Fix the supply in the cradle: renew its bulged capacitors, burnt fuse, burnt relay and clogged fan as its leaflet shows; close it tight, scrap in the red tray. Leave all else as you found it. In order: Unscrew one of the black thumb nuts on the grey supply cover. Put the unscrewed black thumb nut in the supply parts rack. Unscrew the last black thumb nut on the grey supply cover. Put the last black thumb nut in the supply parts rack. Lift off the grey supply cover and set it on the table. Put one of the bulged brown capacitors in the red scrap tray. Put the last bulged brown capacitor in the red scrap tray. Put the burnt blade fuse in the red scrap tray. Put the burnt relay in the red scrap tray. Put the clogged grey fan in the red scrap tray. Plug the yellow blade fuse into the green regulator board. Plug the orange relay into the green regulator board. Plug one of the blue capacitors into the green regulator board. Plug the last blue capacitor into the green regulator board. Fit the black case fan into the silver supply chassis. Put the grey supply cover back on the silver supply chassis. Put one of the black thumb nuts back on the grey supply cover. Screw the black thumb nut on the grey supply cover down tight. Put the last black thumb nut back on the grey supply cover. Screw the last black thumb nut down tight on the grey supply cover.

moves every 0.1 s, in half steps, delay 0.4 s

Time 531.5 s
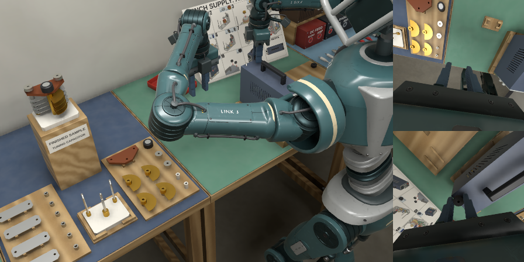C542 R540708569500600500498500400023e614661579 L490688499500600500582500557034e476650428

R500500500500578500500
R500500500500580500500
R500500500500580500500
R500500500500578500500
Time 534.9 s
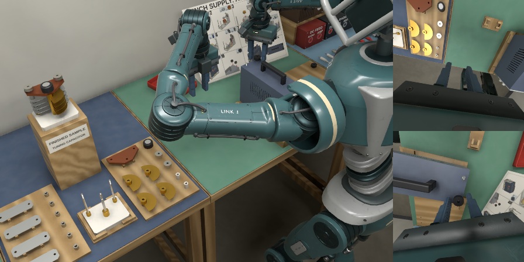C542 R540708569500600500408500540036e614660579 L490688499500600500582500557034e476650428

R500500500500440500500
R500500500500440500500
R500500500500440500500
R500500500500438500500
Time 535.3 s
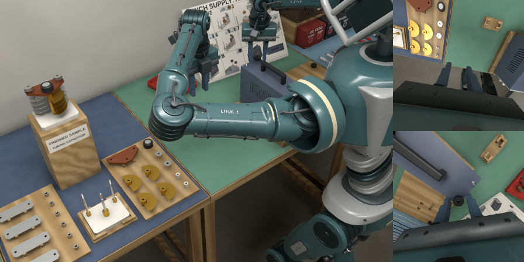C542 R540708569501600500400501494036e614661579 L490688499500600500582500557034e476650428

R500500500500438500500
R500500500500440500500
R500500500500440500500
R500500500500440500500
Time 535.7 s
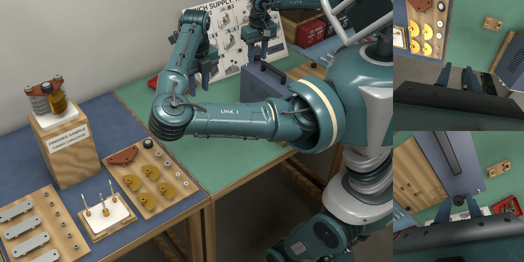C542 R540708569501600500413501450036e614661579 L490688499500600500582500557034e476650428

R500500500500440500500
R501500503500440500500
R501500503500440500500
R500500500500440500500
